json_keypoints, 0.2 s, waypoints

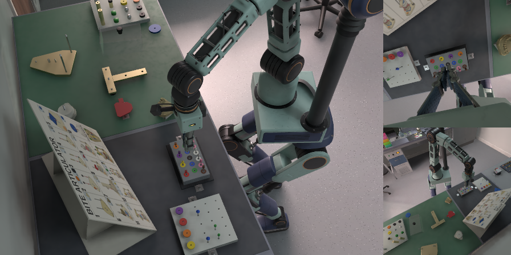R 340 274 109, 0 1 -100, 30 -95 -1, 4. Base. Camera 325 976 1138, 0 -60 -80, -100 1 -1
{"arm": {"points": [340.2, 273.4, 228.7, 336.3, 285.7, 108.8, 343.4, 263.2, 108.6]}, "base": [0.0, 0.0, 0.000]}

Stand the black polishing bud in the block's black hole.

{"arm": {"points": [340.5, 273.0, 217.7, 337.5, 283.3, 97.7, 343.5, 264.2, 97.6]}, "base": [-0.1, -0.1, 0.000]}
